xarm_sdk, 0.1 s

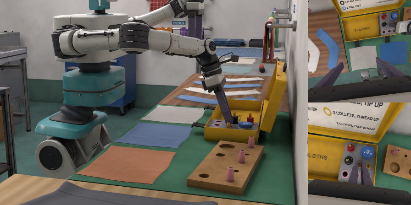R 587 -115 863, 34 0 -94, 1 -100 0, 11. L 412 155 1092, 0 0 -100, 0 -100 0, 128. Base. Camera 740 -1544 1265, -28 93 -23, 96 28 -1
right.set_servo_cartesian([586.8, -115.2, 863.1, -179.9, -20.2, 0.5])
right.set_gripper_position(71)
left.set_servo_cartesian([412.4, 155.1, 1091.8, 180.0, -0.1, 0.1])
left.set_gripper_position(850)
base.move(0.0, 0.0, 0.0)

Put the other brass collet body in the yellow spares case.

right.set_servo_cartesian([586.8, -115.3, 861.9, -179.9, -20.0, 0.5])
right.set_gripper_position(177)
left.set_servo_cartesian([412.6, 155.2, 1091.7, 180.0, 0.0, 0.1])
base.move(0.1, 0.0, 0.0)
